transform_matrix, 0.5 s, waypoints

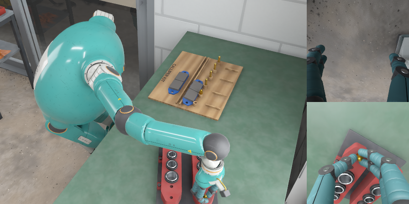R 402 -730 918, 0 0 -100, -92 -40 0, 1, tips 0 -10 145, 12 8 146, -12 9 146. L 85 353 217, 0 0 -100, 0 -100 0, 126, tips 0 75 145, 12 -74 147, -12 -74 147. Base. Camera 191 -1252 1812, 7 73 -68, 100 -10 0
right matrix: 0.396 -0.918 0.003 0.402 -0.918 -0.396 -0.001 -0.730 0.002 -0.002 -1.000 0.918; gripper: 0.001; thumb: 0.000 -0.010 0.145; index: 0.012 0.008 0.146; middle: -0.012 0.009 0.146
left matrix: 1.000 -0.001 -0.002 0.085 -0.001 -1.000 0.005 0.353 -0.002 -0.005 -1.000 0.217; gripper: 0.126; thumb: 0.000 0.075 0.145; index: 0.012 -0.074 0.147; middle: -0.012 -0.074 0.147
base: 0.000 0.000 0.000

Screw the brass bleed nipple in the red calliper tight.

right matrix: -0.440 -0.898 0.001 0.403 -0.898 0.440 -0.005 -0.732 0.004 -0.003 -1.000 0.919; gripper: 0.000; thumb: 0.000 0.002 0.140; index: 0.012 0.001 0.143; middle: -0.012 0.000 0.143
left matrix: 1.000 -0.001 -0.002 0.085 -0.001 -1.000 0.005 0.354 -0.002 -0.005 -1.000 0.217
